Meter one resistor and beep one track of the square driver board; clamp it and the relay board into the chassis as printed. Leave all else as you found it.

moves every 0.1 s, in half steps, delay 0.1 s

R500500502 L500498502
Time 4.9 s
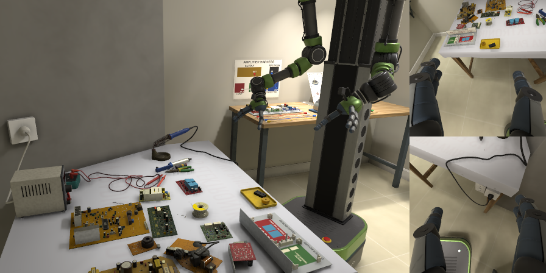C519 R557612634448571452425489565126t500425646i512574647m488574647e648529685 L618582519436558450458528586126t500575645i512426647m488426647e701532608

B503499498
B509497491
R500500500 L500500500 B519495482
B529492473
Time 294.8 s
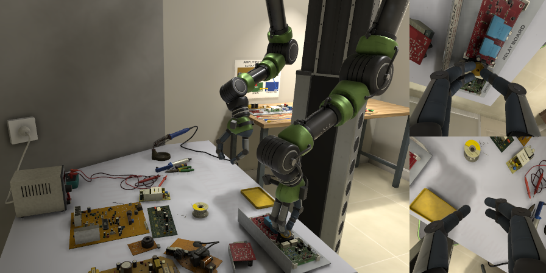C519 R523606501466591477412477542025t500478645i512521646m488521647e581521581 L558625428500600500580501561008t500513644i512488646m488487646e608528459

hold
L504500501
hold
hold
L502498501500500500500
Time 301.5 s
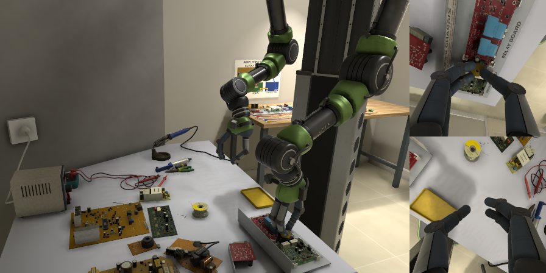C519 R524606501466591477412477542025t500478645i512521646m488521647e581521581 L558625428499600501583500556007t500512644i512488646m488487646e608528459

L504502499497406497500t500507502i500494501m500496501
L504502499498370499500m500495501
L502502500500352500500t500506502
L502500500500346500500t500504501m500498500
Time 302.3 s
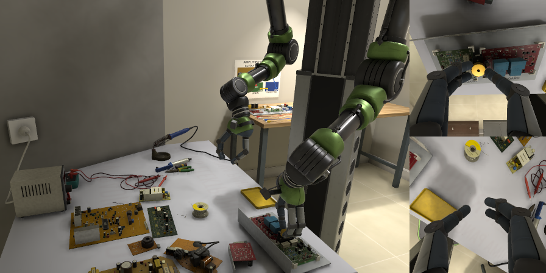C519 R524606501466591477412477542025t500478645i512521646m488521647e581521581 L558626428501600499468501595022t500521646i512483647m488482647e620531463

L502498501500344502500t500498500
L502498501500344502500
L502498500499346502500t500498500
L502498500499362502500t500497499
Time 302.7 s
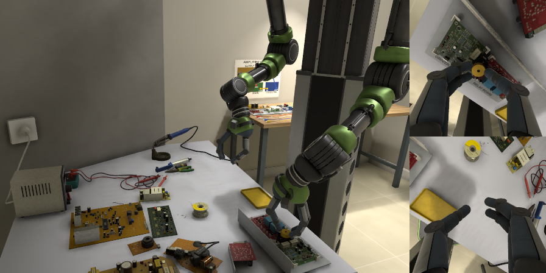C519 R524606501466591477412477542025t500478645i512521646m488521647e581521581 L558626428502600500408502540021t500521646i512483647m488483647e630533472

L500498498497378503500
L500500500497394503500
L498500500497424503500t500497499
L498500500499454502500
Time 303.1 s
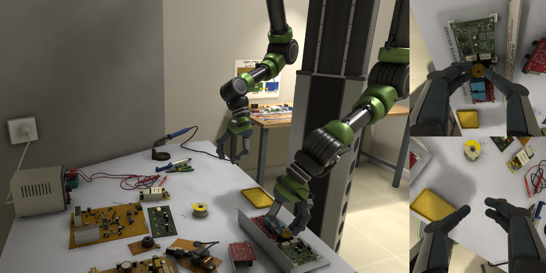C519 R524606501466591477412477542025t500478645i512521646m488521647e581521581 L559626428502600500403502475020t500519646i512483647m488483647e637534478

hold
Lt500498500
hold
hold
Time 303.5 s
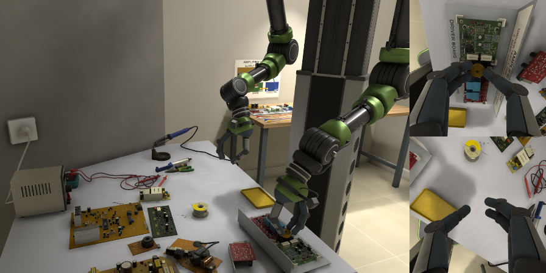C519 R524606501466591477412477542025t500478645i512521646m488521647e581521581 L558626428501600500407501462018t500518645i512483647m488483647e639534479

Li500503500m500503500
L500500502500504500500t500501500i500505500m500505500
L502500501500528500500m500505500
L502500501500558500500t500497499i500502499m500502499
L500500502500582500500t500493498i500502499m500503499
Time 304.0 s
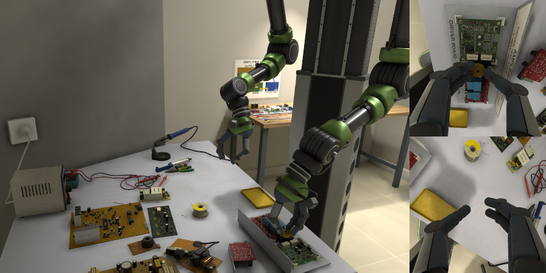C519 R524606501466591477412477542025t500478645i512521646m488521647e581521581 L559626428501600500405501468015t500519645i512487647m488486647e639534479

L499500502500608502500t500492498i500502499m500502499
L499500502500628502500m500503499
L499502504502644501500
L501502504502652501500t500496499i500502499m500503499
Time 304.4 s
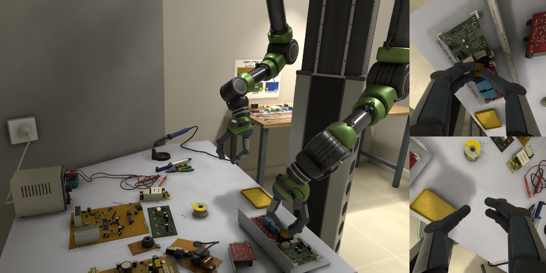C519 R524606501466591477412477542025t500478645i512521646m488521647e581521581 L558626428501600499403501523008t500513644i512488646m488487646e635534476

L501502504502656500500t500495499i500503499m500504499
L503502505502658500500t500495498m500505498
L503502505501658498500t500494498i500503499m500506498
L505502503501658498500t500493498i500504499
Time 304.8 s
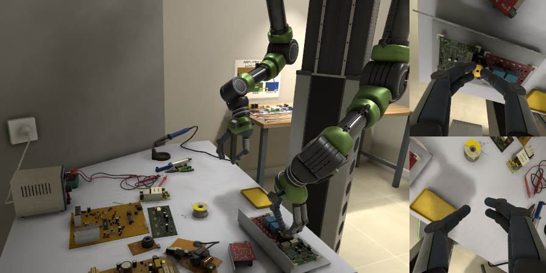C519 R524606501466591477412477542025t500478645i512521646m488521647e581521581 L558626428499600498451501587008t500513644i512489645m488487646e625533467

L505502503501658496500t500493497i500505498m500507497
L507502502501658496500t500492497m500508497
L506502500501656496500t500491497i500506498
L506502500501654496500t500490496i500506497m500509496
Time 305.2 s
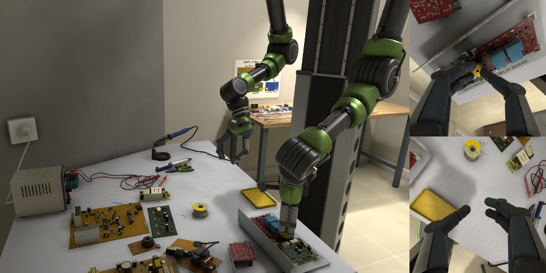C519 R524606501466591477412477542025t500478645i512521646m488521647e581521581 L558626428499600499533501595008t500512644i512489645m488487646e614530460

L506502500501620496500i500507497m500510496
Lt500489495i500508497
L506500499500534498500
Lt500487494i500509496m500512495
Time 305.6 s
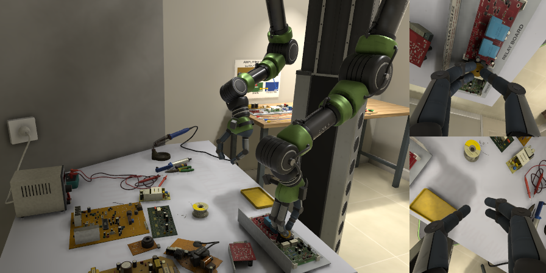C519 R523606501466591477412477542025t500478645i512521646m488521647e581521581 L558626429500600500580500559008t500512644i512489645m488487646e608528459

hold
hold
L506502499
L506502499497492497500t500490495i500507497m500509496
L506502499497454497500t500498499i500500499m500503499
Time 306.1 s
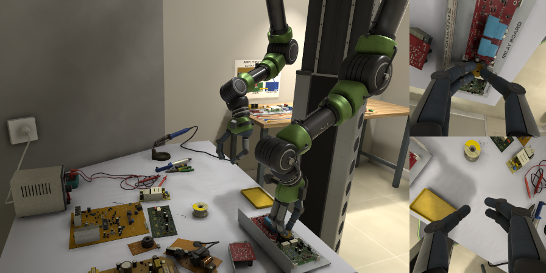C519 R523606501466591477412477542025t500478645i512521646m488521647e581521581 L558626429499600501582500557008t500512644i512489645m488487646e607528459

L506502499498408499500t500505501i500495501m500497500
L506502499498370499500t500507502i500494502m500496501
L506502499498352500500t500508502i500493502m500495501
L504502501500344500500t500508502i500496500m500497500
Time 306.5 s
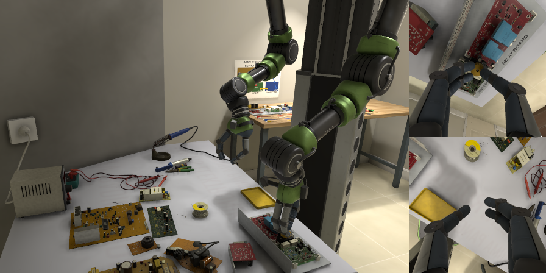C519 R523606501466591477412477542025t500478645i512521646m488521647e581521581 L558626428500600499558501582011t500514644i512486646m488485646e610528458

L502500501500342500500i500499500m500499500
L500498502500342500500t500503501
L500498502500344502500t500499500
L500498502499344502500t500498500
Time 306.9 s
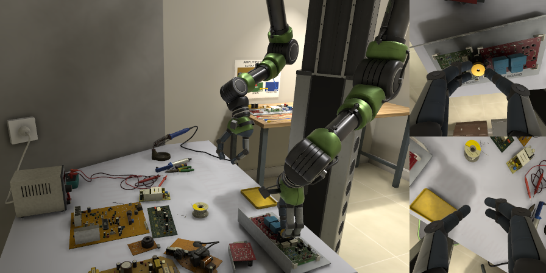C519 R524606501466591477412477542025t500478645i512521646m488521647e581521581 L558626428501600499478501598022t500521646i512482647m488482647e619531463

L502498500499344502500
L502498500499344502500t500498500
L502498500499348502500t500498499
L502498500499362504500t500497499
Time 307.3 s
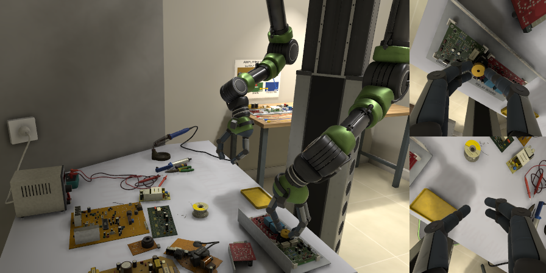C519 R524606501466591477412477542025t500478645i512521646m488521647e581521581 L558626428502600499413502549021t500520646i512482647m488482647e630533472

L502500500497378503500
L500500500497394503500
L498500499497424503500
L498500500499454504500t500497500
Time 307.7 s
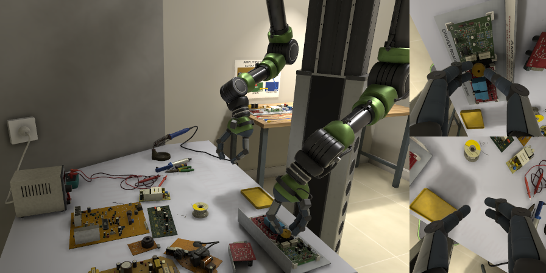C519 R524606501466591477412477542025t500478645i512521646m488521647e581521581 L559626428502600500402502481020t500519646i512483647m488482647e637534478

L498500500499480502500
Lt500498500
hold
hold
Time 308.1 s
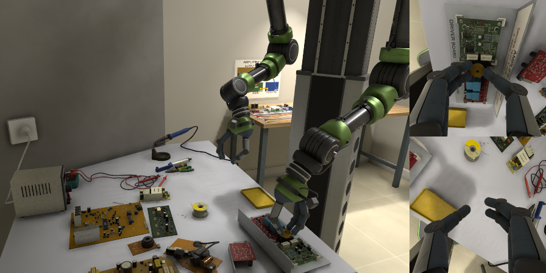C519 R524606501466591477412477542025t500478645i512521646m488521647e581521581 L558626428500600499407500463018t500517646i512483647m488482647e639534479

Li500503500m500503500
L502498500500504500500i500505500m500505500
L502498500502528500500i500505500m500505500
L502500501502558500500t500496499i500502499m500502499
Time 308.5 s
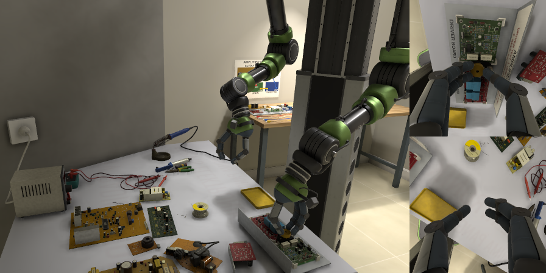C519 R524606501466591477412477542025t500478645i512521646m488521647e581521581 L558626428501600499407500463015t500517646i512485647m488485647e639534479

L500500502502582500500t500494497i500502498m500503498
L499500502500608500500t500492498i500503499m500503499
L499500504500628502500m500503499
L499502504500644502500
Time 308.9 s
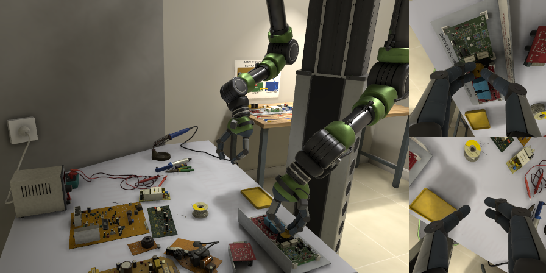C519 R524606501466591477412477542025t500478645i512521646m488521647e581521581 L558626428502600499400502506008t500513644i512489645m488487646e636534477

L501502504502654501500t500495499i500502499m500503499
L501502504502656500500t500495498i500503499m500504499
L503502503504658499500t500494497m500505498
L505502503503658497500t500493497i500504498m500506498
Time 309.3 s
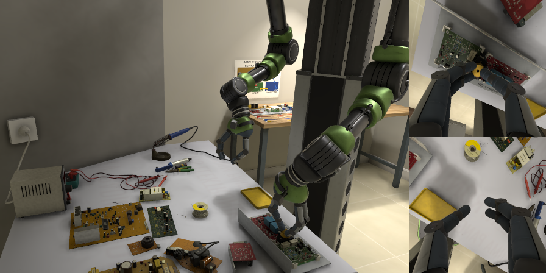C519 R524606501466591477412477542025t500478645i512521646m488521647e581521581 L558625428500600498435501576007t500512644i512489646m488487646e628533470

L505502503503658497500i500505498
L505502503501658498500t500492497m500507498
L507502502501656498500t500491496i500506497m500508497
L507502502501656496500
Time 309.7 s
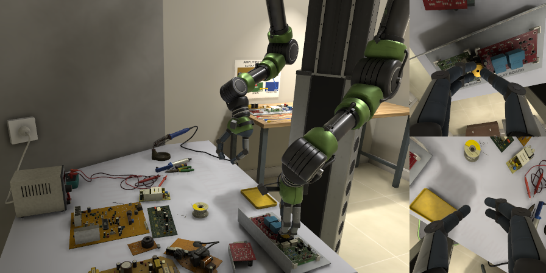C519 R523606501466591477412477542025t500478645i512521646m488521647e581521581 L558626428499600499513501599007t500512644i512489646m488487646e617530461

L506502500501654496500t500489496i500507497m500509497
L506500500499620496500
L506500500499574496500t500488495i500509497m500510496
Lt500487494i500509496m500511495
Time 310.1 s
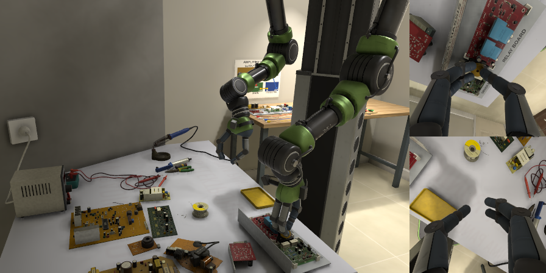C519 R523606501466591477412477542025t500478645i512521646m488521647e581521581 L558626429499600500577501564007t500512644i512489646m488487646e608528458

L506500499500512498500
hold
hold
hold
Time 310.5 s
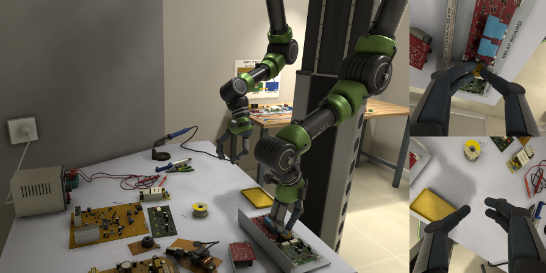C519 R523606501466591477412477542025t500478645i512521646m488521647e581521581 L558626429500600500583500556007t500512644i512489646m488487646e607528459

L502498501500500500500
hold
hold
hold
L502498501500500500500
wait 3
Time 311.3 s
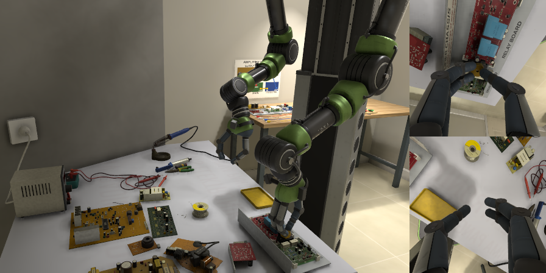C519 R524606501466591477412477542025t500478645i512521646m488521647e581521581 L558626429499600501583500556007t500512644i512489646m488487646e608528459

hold
L504500499500500498500
L506502499498492499500t500495498i500504499m500505498
L506502499498454499500t500503500i500497500m500499500
L506502499498408499500t500507502i500494501m500496501
L506502499500370498500t500508502i500493501m500495501
L502502501500352500500t500508503i500495501
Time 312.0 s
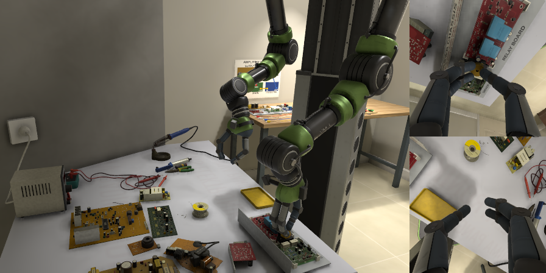C519 R523606501466591477412477542025t500478645i512521646m488521647e581521581 L558626428500600499571501570009t500513644i512487646m488486646e608528458

L503502503500346502500t500508502i500498500m500498500
L500500502500344502500t500506501
L500498500500342502500
L500498500500342502500t500500499
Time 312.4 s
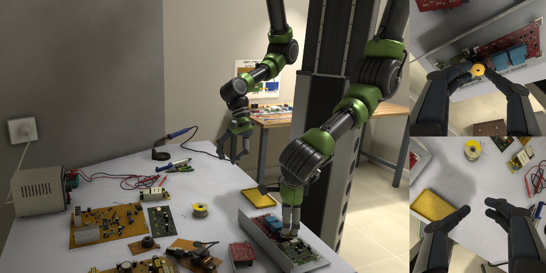C519 R524606501466591477412477542025t500478645i512521646m488521647e581521581 L559626428501600499500501600022t500521646i512482646m488482647e617530461

L500498502500342502500t500497499
L500498502499344502500
L500498502499344502500t500497500
L502498500499348502500
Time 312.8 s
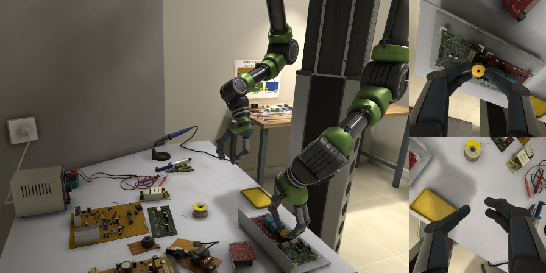C519 R524606501466591477412477542025t500478645i512521646m488521647e581521581 L558626428502600499425502566021t500521645i512482646m488482647e628533470

L502498500499362504500t500497500
L501498498497378503500
L500498498497394503500
L498498499497424503500
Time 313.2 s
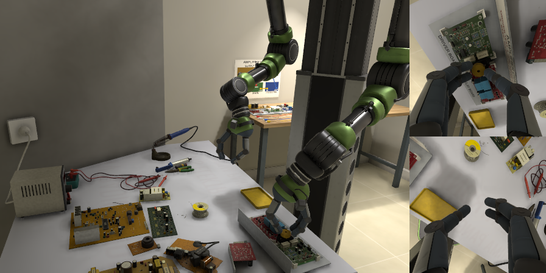C519 R524606501466591477412477542025t500478645i512521646m488521647e581521581 L559626428502600500400502496021t500520646i512482646m488482647e636534477

L498500500499454502500t500497499
L498500500499480502500
Lt500498500
hold
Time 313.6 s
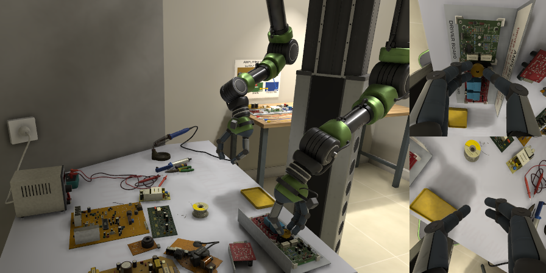C519 R524606501466591477412477542025t500478645i512521646m488521647e581521581 L558626428501600500407501463018t500518645i512482646m488482647e639534479

hold
Li500502500m500503500
L502498501500504500500i500504500m500505500
L502498501500528500500t500501500m500505500
L502500501502558500500i500504500m500501500
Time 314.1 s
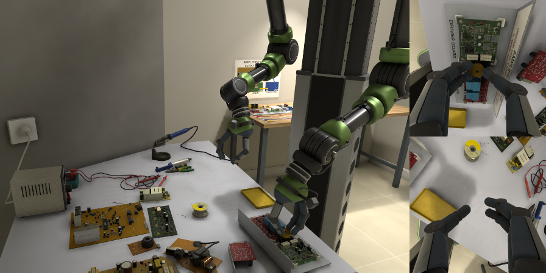C519 R524606501466591477412477542025t500478645i512521646m488521647e581521581 L558626428501600499407500463016t500517646i512484646m488484647e639534479

L500500502502582500500t500495499i500501500m500502499
L499500502502606500500t500492498i500502499m500503498
L499500504500626502500m500504499
L499500504500620502500t500493498i500503499m500504499
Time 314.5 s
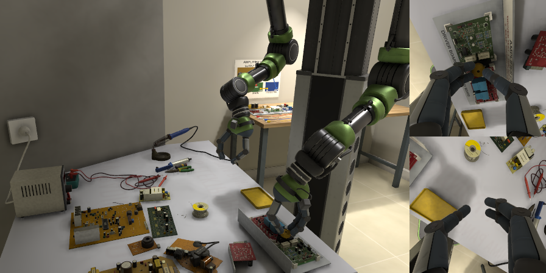C519 R524606501466591477412477542025t500478645i512521646m488521647e581521581 L559626428501600500400501497012t500516645i512487646m488487646e636534477

L499500504500598502500t500495498m500504499
L501500504502574501500t500495498i500503499
L502500501502560500500t500494498i500503499m500505498
L502502501502556500500m500506498
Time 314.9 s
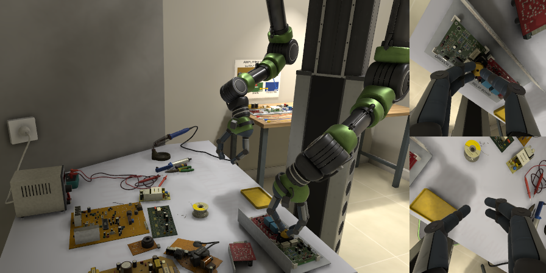C519 R524606501466591477412477542025t500478645i512521646m488521647e581521581 L558626428500600499414501552008t500512644i512488646m488487646e631534473

L502502501500556500500t500493497i500505498
L502502501500578500500t500492497m500507498
L502502501500606498500t500491496i500506497m500508497
L502502501500634498500i500507497
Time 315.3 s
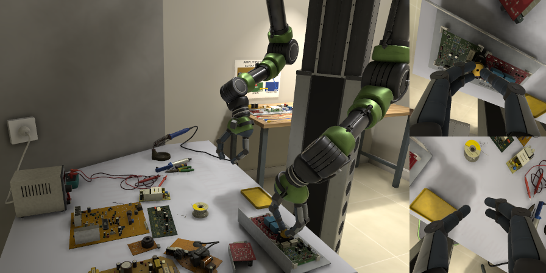C519 R524606501466591477412477542025t500478645i512521646m488521647e581521581 L558626428500600499435500576007t500512644i512488646m488488646e627533468

L503502503500648498500t500490495m500509496
L502502501501654498500
L504502501501656498500t500488495i500509497m500510496
L504500501501656498500
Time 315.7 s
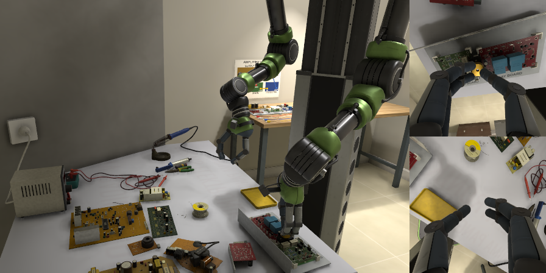C519 R524606501466591477412477542025t500478645i512521646m488521647e581521581 L558626428499600499503501600007t500512644i512488646m488488646e617530461

L504500501501654498500t500486494i500510496m500512495
L504500501501620498500
hold
L504500501500534498500
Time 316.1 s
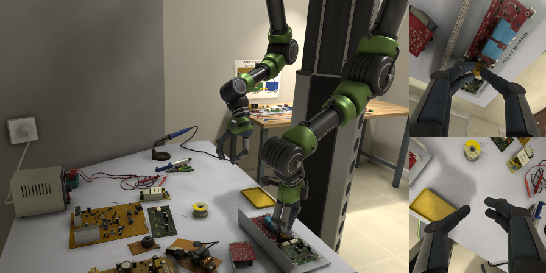C519 R523606501466591477412477542025t500478645i512521646m488521647e581521581 L558626428499600500574501568007t500512644i512488646m488488646e608528459

hold
hold
hold
Lt500487494
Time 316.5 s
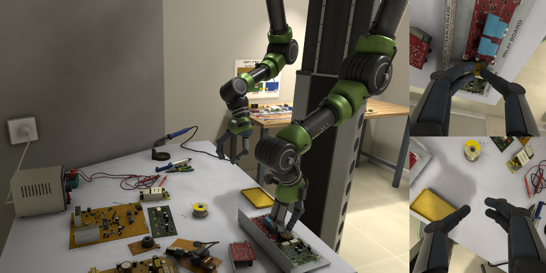C519 R523606501466591477412477542025t500478645i512521646m488521647e581521581 L558626428500600500583500556007t500512644i512488646m488488646e607528459

L504502501500492498500t500490496i500508497m500509497
L504502501500452498500t500498499i500501499m500502499
L504502501500408498500t500505501i500496501m500496500
L502502501500370500500t500507501i500495501m500495500
L502502501500350500500t500508502i500494501m500494501
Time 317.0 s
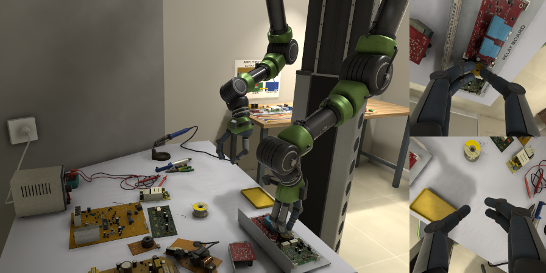C519 R523606501466591477412477542025t500478645i512521646m488521647e581521581 L558626428500600500572500569008t500512644i512487646m488487646e608528458

L500500502500344500500t500508503i500497501m500497501
L500498502500342500500t500506502i500499500
L500498502500342502500
L500498502500342502500t500501500
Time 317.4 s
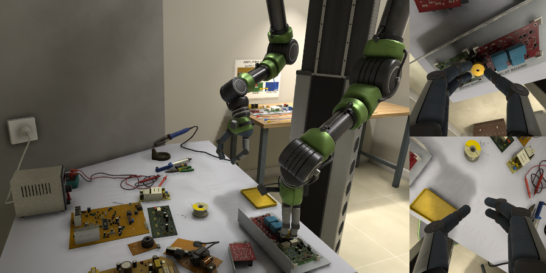C519 R524606501466591477412477542025t500478645i512521646m488521647e581521581 L558626428501600499500501600022t500521646i512482647m488482647e616530460

L500498502499342502500t500498499
L500496500499344502500t500497499
L502498500499344502500
L502498500499346504500
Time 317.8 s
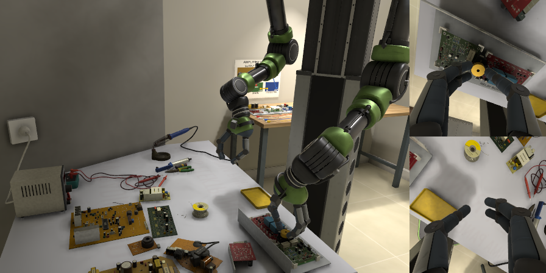C519 R524606501466591477412477542025t500478645i512521646m488521647e581521581 L558626428502600499426502567021t500521646i512483646m488482647e628533470

L500498500499360502500t500498500
L500498500497378503500
L500498498497394503500t500497500
L498498500497424505500
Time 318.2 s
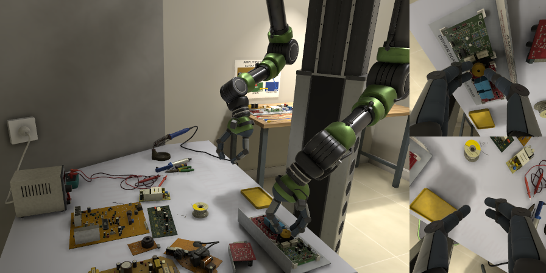C519 R524606501466591477412477542025t500478645i512521646m488521647e581521581 L559626428502600500400502496021t500520646i512483646m488482647e636534477

L498500500499454504500
Lt500498499
hold
hold
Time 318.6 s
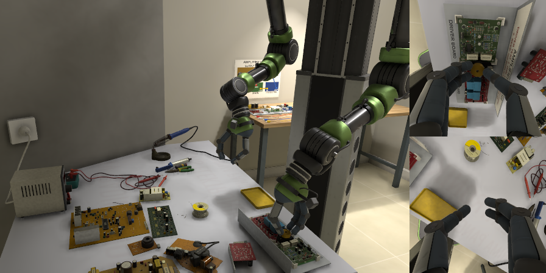C519 R524606501466591477412477542025t500478645i512521646m488521647e581521581 L558626428500600500407500463019t500518646i512483646m488482647e639534479

hold
Li500502500m500503500
L500498500500504500500t500501500i500505500m500506500
L502498501500528498500
L502498501500556498500t500499500i500500499m500501499
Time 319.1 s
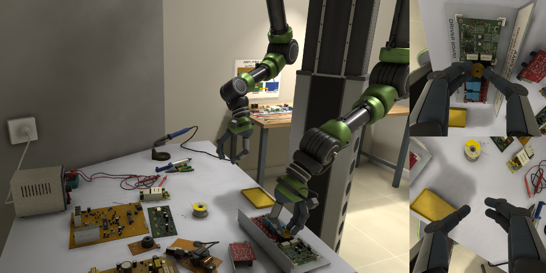C519 R524606501466591477412477542025t500478645i512521646m488521647e581521581 L558626428500600500407500463017t500518645i512484647m488484647e639534479

L500500502500582500500t500494498i500502499m500503498
L498500500500608500500m500503498
L499500502502628501500t500494498i500503499m500503499
L499500502502644501500t500496499m500503499
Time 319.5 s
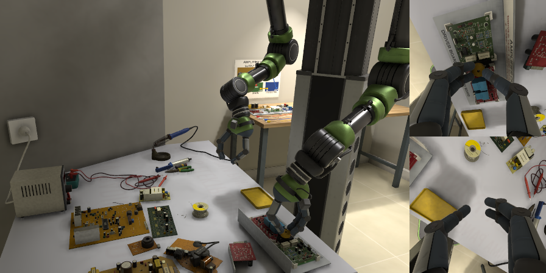C519 R524606501466591477412477542025t500478645i512521646m488521647e581521581 L559626428501600499400501497011t500516644i512487646m488487646e637534478

L499500504502618501500t500496499i500502499m500503499
L501500504502576501500t500496499i500502499m500504499
L500500502t500495498i500503499
Lt500495498i500504499m500505498
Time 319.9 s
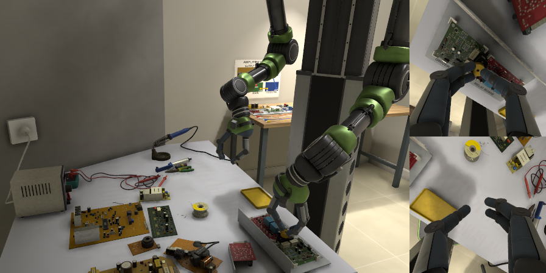C519 R524606501466591477412477542025t500478645i512521646m488521647e581521581 L558626428501600499419501558008t500513644i512488645m488488646e630533471

L500500500500504500500t500494498m500506498
Lt500493497i500505498
Li500506498m500507497
Lt500492496i500507497
Lt500491496m500508497
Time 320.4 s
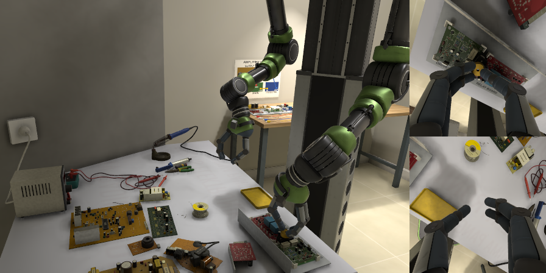C519 R524606501466591477412477542025t500478645i512521646m488521647e581521581 L558626428501600500422501563008t500513643i512488645m488488646e629533471

L498500500t500490496i500508497m500509497
L499500502500522502500t500489496i500509497
L499500502500562502500t500488495m500510496
L499500502500600502500i500510496
L500502502500626500500
L500502502500636500500
